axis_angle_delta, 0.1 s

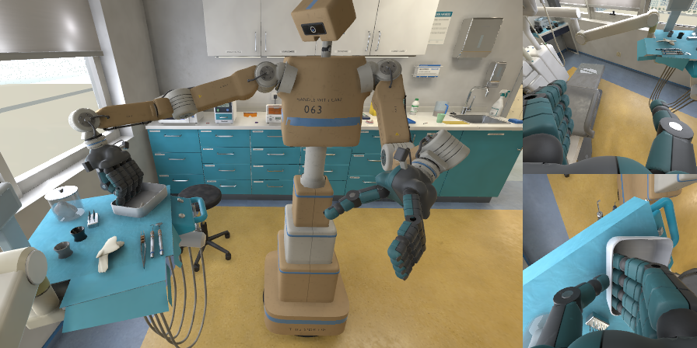R 397 -738 36, 5 26 -96, 18 95 27, 0, tips 0 -13 179, 43 9 183, 14 9 183, -14 9 183, -43 9 183. L 708 -28 138, 44 -72 -53, -86 -51 -2, 154, tips 0 92 180, 43 -88 183, 14 -88 183, -14 -88 183, -43 -88 183. Camera 1129 -235 490, -89 -3 -45, -3 100 0

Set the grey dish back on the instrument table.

right position: 0.0 -0.1 0.3; rotation: 0.63 -0.73 0.28 0.1; thumb: 0.0 0.7 -0.3; index: 0.0 -0.4 -0.1; middle: 0.0 -0.4 -0.1; ring: 0.0 -0.4 -0.1; little: 0.0 -0.3 -0.1
left position: 0.0 0.0 0.0; gripper: 15.5; thumb: 0.0 0.0 0.0; index: 0.0 0.0 0.0; middle: 0.0 0.0 0.0; ring: 0.0 0.0 0.0; little: 0.0 0.0 0.0
